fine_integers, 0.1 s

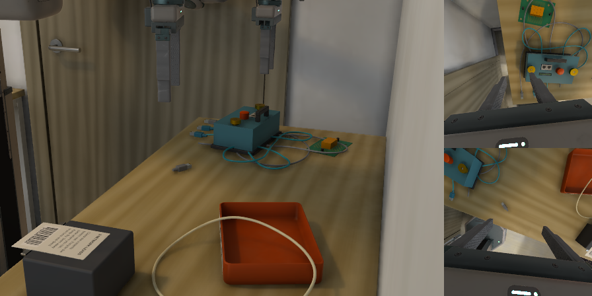R 500 -393 209, 0 0 -100, 0 -100 0, 128. L 711 1 178, 0 0 -100, -21 -98 0, 60. Base. Camera 656 -1462 466, -4 94 -34, 100 5 2
50031,-39292,20871,-31392,-7,33,12800,71131,148,17812,-31241,3278,-35,5980,0,0,0

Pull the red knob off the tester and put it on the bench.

50041,-39262,20886,-31403,-8,12,12800,69532,-2860,20906,-30951,5313,-17,5980,0,0,1
